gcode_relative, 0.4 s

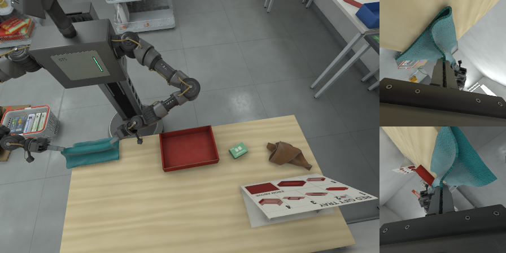R 459 -210 83, 17 88 -43, -53 -29 -80, 3. L 460 66 81, 17 -85 -49, 55 -33 77, 3. Base. Camera 904 444 995, -45 5 -89, 16 99 -2

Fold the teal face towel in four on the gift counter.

T1 G91 G1 X-28.4 Y-0.2 Z-33.6 A0.7 B-11.1 C4.7 S3.7
T2 G91 G1 X-28.8 Y0.3 Z-31.2 A1.3 B-10.6 C-3.6 S4.0
